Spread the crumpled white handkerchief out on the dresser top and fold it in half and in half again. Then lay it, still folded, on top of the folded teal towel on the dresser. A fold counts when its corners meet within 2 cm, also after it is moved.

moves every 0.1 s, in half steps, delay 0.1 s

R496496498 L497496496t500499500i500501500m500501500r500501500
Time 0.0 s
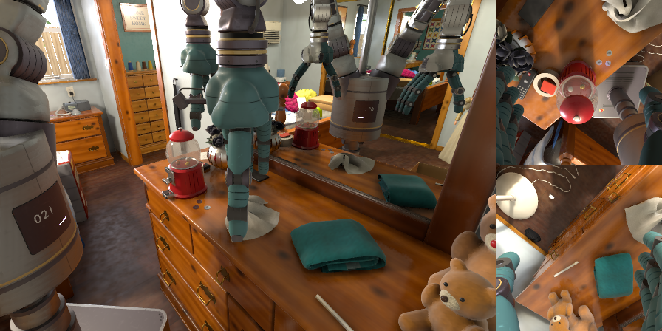C525 R497568368499600500507500600202t500381732i537616735m500616735r463616735e408421334 L459559490500600500493500400202t500620732i537383734m500383734r463383734e371403492

R498498499500504500500t500506500i500494500m500494500r500494500 Lt500494500i500506500m500506500r500506500
R498500504500512500500t500511500i500489500m500489500r500489500 L500496496499502497500t500488500i500512500m500512500r500512500
R497502507500524500500t500511500i500489500m500489500r500489500 L502498492498504495500t500489500i500512500m500512500r500512500
R495504511501534498500t500509499i500489499m500489499r500489499 L501498489496504494500t500490500i500511500m500511500r500511500
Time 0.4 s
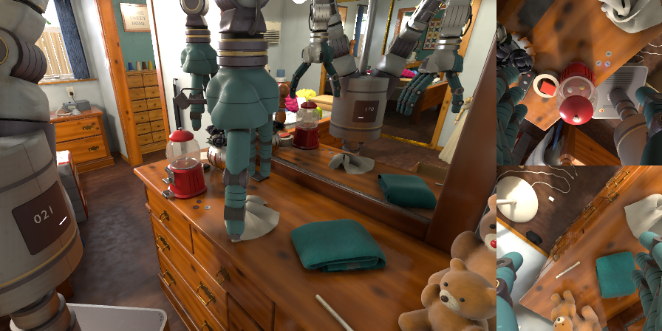C525 R497568368499600500513500599190t500389733i537608735m500608735r463608735e408421334 L459559489501600499491500400190t500611732i537393735m500393735r463393735e370403492

R493508514501542498500t500507499i500489499m500489499r500489499 L501496487496504494500t500493500i500511500m500511500r500511500
R494508517500546500500t500506500i500489500m500489500r500489500 L504496486497506492500t500494500i500511500m500511500r500511500
R496510518500548500500t500507500i500488500m500488500r500488500 L506498487495506491500t500494500i500511500m500511500r500511500
R495510520500548500500t500508500i500487500m500487500r500487500 L504498486495506491500t500493500i500511500m500511500r500511500
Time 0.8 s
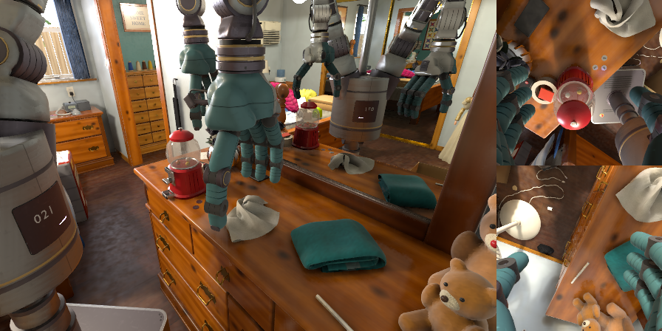C525 R496571372500600500545500589168t500398732i537594734m500594734r463594734e408421339 L461559486506600497487497401167t500602733i537406735m500406735r463406735e368402492

R494512517500550500500t500508500i500488500m500488500r500488500 L502498486495506491500t500492500i500511500m500511500r500511500
R494510517500550500500t500509500i500488500m500488500r500488500 L504498486495506491500t500491499i500511500m500511500r500511500
R493510519503548499500t500509499i500487500m500487500r500487500 L504500486495506491500t500491499i500511500m500511500r500511500
R495510520501548498500t500510499i500488500m500488500r500488500 L505500485495506491500t500491499i500512500m500512500r500512500
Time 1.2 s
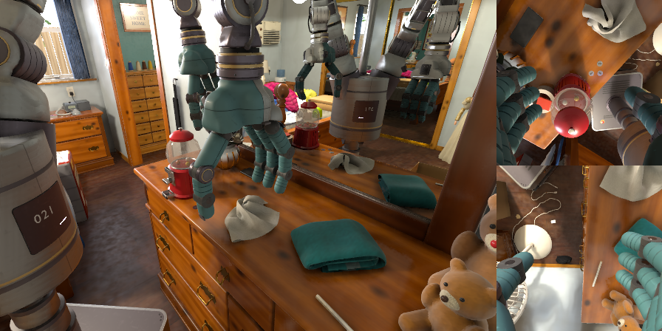C525 R496574376499600500576501565144t500407732i537579734m500579734r463579734e409421347 L463560484512599493482495402145t500593732i537420735m500420735r463420735e366402493

R493512519500548500500t500511500i500488500m500488500r500488500 L503502484494508489500t500490500i500512500m500512500r500512500
R492512521500548500500t500511500i500488500m500488500r500488500 L504502486494506489500t500490500i500512500m500512500r500512500
R492514521501548498500t500511500i500488500m500488500r500488500 L504502486495506491500t500489500i500512500m500512500r500512500
R492514521501548498500t500512500i500488500m500488500r500488500 L503502484495506491500t500489500i500512500m500512500r500512500
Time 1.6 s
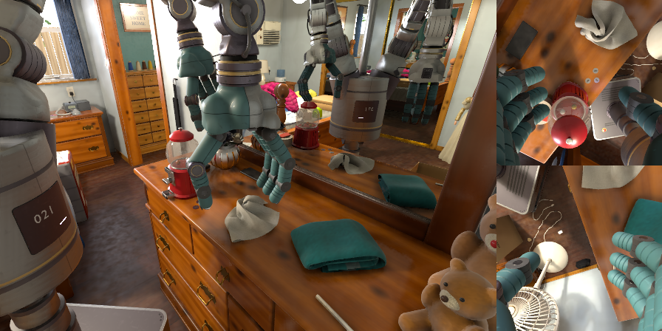C525 R495577381500600500595500531117t500419732i537564734m500564734r463564734e410421354 L464561481519597488477493403120t500582732i537434735m500434735r463434735e364402493

R492514521500548500500t500512500i500488500m500488500r500488500 L504504486496506489500t500489500i500512500m500512500r500512500
R494514522500548500500t500511500i500488500m500488500r500488500 L504504486496506489500t500489500i500512500m500512500r500512500
R492518523500548500500t500512500i500488500m500488500r500488500 L502504486493506490500t500488500i500512500m500512500r500512500
R492518521501548498500t500512500i500488500m500488500r500488500 L502506486494506489500t500488500i500512500m500512500r500512500
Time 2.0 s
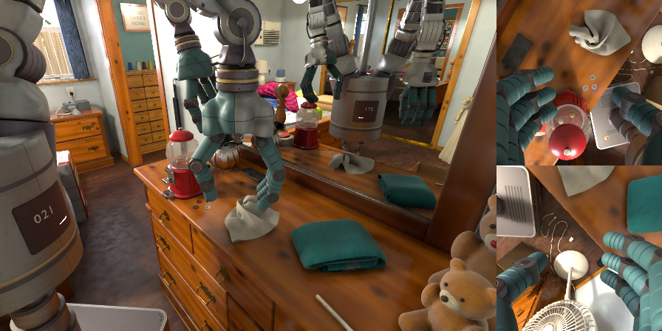C525 R494581386500600500600500494089t500432732i537550735m500550735r463550735e410422363 L466562478525595484471492405093t500570732i537448735m500448735r463448735e364402494

R492518523501550498500t500512500i500488500m500488500r500488500e502514547 L504508486494506489500t500488500i500512500m500512500r500512500
R491518524503550499500t500512500i500489500m500489500r500489500e503516550 L502508486496506489500t500488500i500513500m500513500r500513500
R491518524500548500500t500512500i500495500m500495500r500495500e505516546 L504508486496506489500t500488500i500511500m500511500r500511500
R492520523500548500500t500512500i500496500m500496500r500496500e506518545 L505510485494506489500t500488500i500506500m500506500r500506500
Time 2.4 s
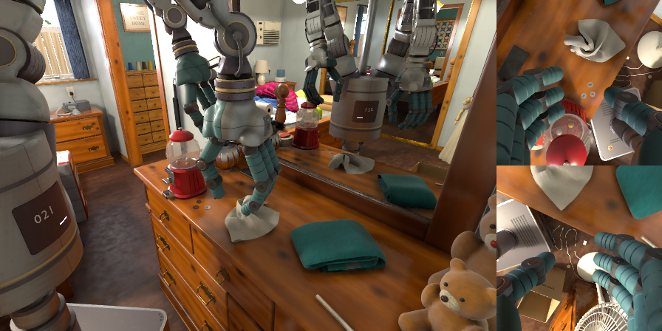C525 R492586392500600500588500452060t500447732i537535734m500535734r463535734e410425375 L468565475532592479465491407061t500554732i537465735m500465735r463465735e364403496

R492522523500548500500t500512500 L502512486494506489500t500488500i500503500m500503500r500503500
R489524524500548500500t500512500i500498500m500498500r500498500 L504510486497506488500t500488500
R490522522499550497500t500501500 L504508486497506488500t500487500
R490524522499550497500t500507498i500495499m500495499r500495499 L502510486494506489500t500497499i500502499m500502499r500502499
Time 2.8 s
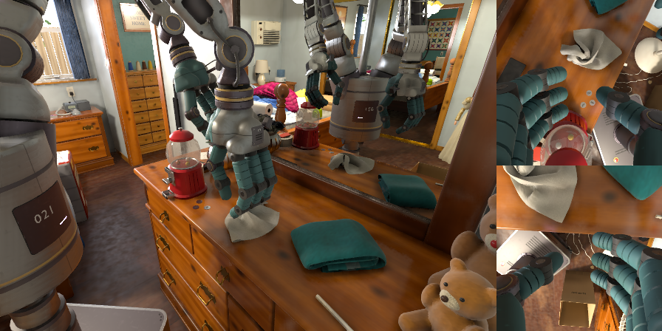C525 R491591397499600500567500426046t500459732i537533734m500533734r463533734e410428382 L470568472538589475461492408046t500542732i537468735m500468735r463468735e365404499

R490526522498548499500t500503500i500499500m500499500r500499500 L501512487494504489500t500490497i500507498m500507498r500507498
R492526521498548499500t500505500 L503512488494504489500t500497500i500501500m500501500r500501500
R492524521498546499500t500503501r500502501 L504510486494506489500t500493499i500502500m500502500r500502500e503532550
R491522515498542499500t500506498i500498499m500498499r500498499 L503508488496506489500t500501501i500496501m500496501r500496501
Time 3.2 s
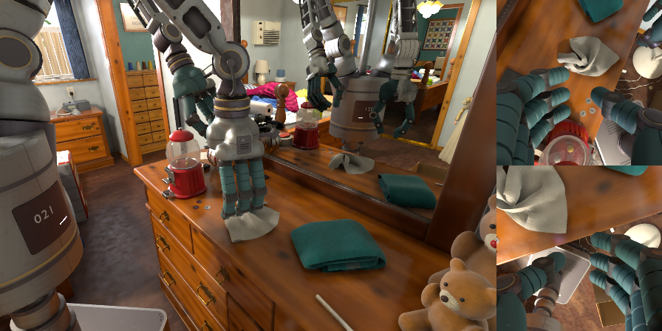C525 R490598402500600498534498406041t500463732i537531734m500531734r463531734e409432393 L471571470544585471456492410035t500534731i537471734m500471734r463471734e365408507

R491522515500538500500t500501500i500501500m500501500r500501500 L501506487496504489500t500501501
R491524514498540499500 L500508487496504489500
R492526516498542499500t500499501 L503508488497506488500
R492528518498546499500 L504510491495506487500
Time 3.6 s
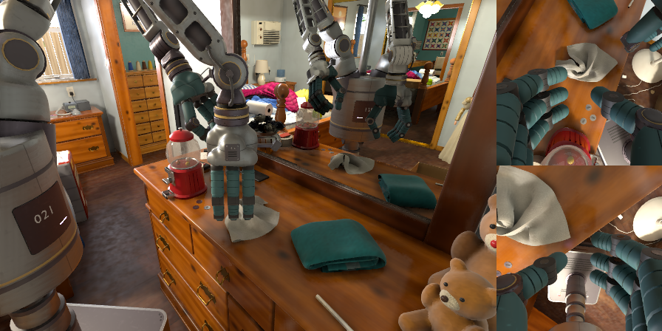C525 R488603406498600497502497400039t500465731i537532734m500532734r463532734e409438402 L472574467549581468453494412038t500535732i537468734m500468734r463468734e363415517

R492530518497548501500 L504510491495504487500
R492532518496548500500 L503512488495504487500
R491532515496548500500 L504512486495506487500
R491532515496550498500 L504510486495506487500
